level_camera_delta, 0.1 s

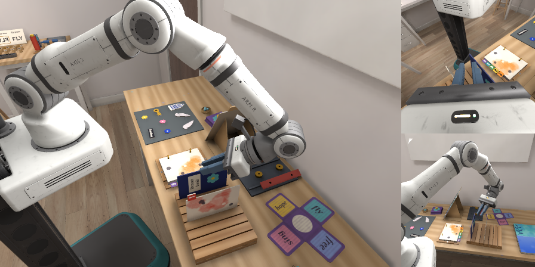R 7 475 450, -83 55 14, 20 5 98, 16. Base. Camera 669, -1 62 78, 100 2 0

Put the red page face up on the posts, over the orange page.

R536495493503474495500 B500500500
